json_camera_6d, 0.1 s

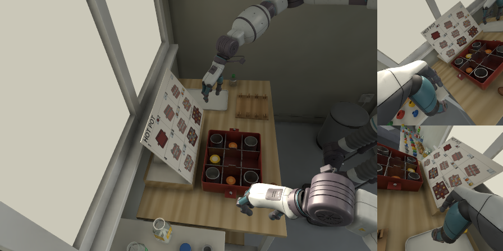R 120 -152 1215, 5 69 73, -75 51 -42, 36, tips 21 19 153, 22 97 155, 9 54 92. L 218 255 708, 9 66 74, 91 26 -34, 44, tips 21 -26 153, 30 -90 155, 6 -90 154. Base. Camera 928, -9 -66 -74
{"right": {"position": [0.120, -0.152, 1.215], "rotation": [0.659, 0.522, -0.541, -0.750, 0.508, -0.424], "gripper": 0.036, "thumb": [0.021, 0.019, 0.153], "index": [0.022, 0.097, 0.155], "middle": [0.009, 0.054, 0.092]}, "left": {"position": [0.218, 0.255, 0.708], "rotation": [0.415, -0.702, 0.579, 0.906, 0.259, -0.335], "gripper": 0.044, "thumb": [0.021, -0.026, 0.153], "index": [0.030, -0.090, 0.155], "middle": [0.006, -0.090, 0.154]}, "base": [0.000, 0.000, 0.000]}

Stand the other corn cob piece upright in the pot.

{"right": {"position": [0.085, -0.180, 1.244], "rotation": [0.659, 0.522, -0.542, -0.750, 0.509, -0.421], "gripper": 0.036, "thumb": [0.021, 0.019, 0.153], "index": [0.022, 0.097, 0.155], "middle": [0.009, 0.054, 0.093]}, "left": {"position": [0.218, 0.255, 0.709], "rotation": [0.415, -0.702, 0.579, 0.906, 0.258, -0.336], "gripper": 0.044, "thumb": [0.021, -0.026, 0.153], "index": [0.030, -0.090, 0.154], "middle": [0.006, -0.090, 0.154]}, "base": [0.000, 0.000, 0.000]}
